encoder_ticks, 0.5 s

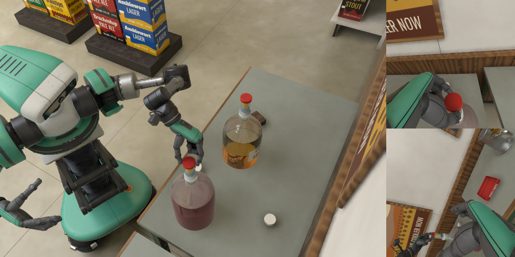R joints 41 55 6 132 -92 50 -70, 493 -136 423, 12 98 17, 94 -6 -34, 96, tips 15 -12 123, 21 106 124, 4 106 125, -13 107 122, -28 104 102. L joints 119 60 -67 103 -114 95 -89, 603 276 377, 34 -32 -88, -69 -72 0, 24, tips 14 -19 124, 15 -72 126, 6 -44 69, -10 -41 61, -21 -40 55. Torso joints 133. Base. Camera 1092 7 1252, -53 32 -79, 57 82 -5
2510,2671,2120,3549,1006,2613,1247,96,15,-12,123,21,106,124,4,106,125,-13,107,122,-28,104,102,3402,2733,1285,3222,755,3130,1039,24,14,-19,124,15,-72,126,6,-44,69,-10,-41,61,-21,-40,55,133,0,0,2048

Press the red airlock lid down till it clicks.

2510,2670,2121,3549,1006,2613,1247,96,15,-12,123,21,106,124,4,106,125,-13,107,122,-28,104,102,3403,2732,1286,3220,756,3131,1037,27,14,-16,124,15,-74,126,7,-44,69,-10,-41,61,-21,-40,56,133,0,0,2048
